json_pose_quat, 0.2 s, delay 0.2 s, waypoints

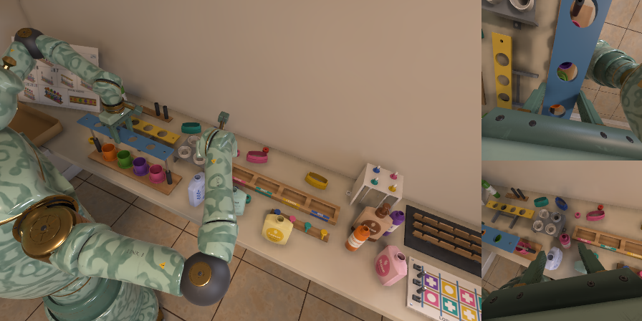R 508 -251 288, 45 46 -77, 71 -70 0, 61. L 398 111 193, 0 0 -100, -97 -26 0, 57. Base. Camera 80 -655 902, 55 39 -74, 65 -76 8
{"right": {"position": [0.508, -0.251, 0.288], "rotation": [0.131, -0.867, -0.362, -0.316], "gripper": 0.061}, "left": {"position": [0.398, 0.111, 0.193], "rotation": [0.001, 0.793, -0.610, -0.002], "gripper": 0.057}, "base": [0.000, 0.000, 0.000]}

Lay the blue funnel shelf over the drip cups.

{"right": {"rotation": [0.132, -0.866, -0.365, -0.316]}, "left": {"position": [0.400, 0.112, 0.179], "rotation": [0.020, 0.793, -0.609, -0.016], "gripper": 0.048}, "base": [0.000, 0.000, -0.001]}
